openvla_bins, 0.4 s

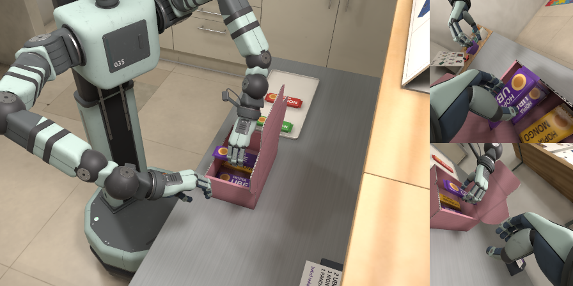R -44 122 1020, 42 55 72, 85 -53 -8, 30, tips 13 18 104, 18 60 105, 3 60 105, -10 61 102. L 60 35 1192, 1 72 69, 37 -65 67, 40, tips 13 -12 104, 18 -64 105, 4 -65 105, -11 -65 102. Base. Camera 1779, -1 -72 -69

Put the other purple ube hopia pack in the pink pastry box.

128 128 128 128 128 128 94 128 128 128 128 128 128 128 128 128 128 128 128 125 132 123 128 128 128 78 128 128 128 128 128 128 128 128 128 128 128 128 128 128 128
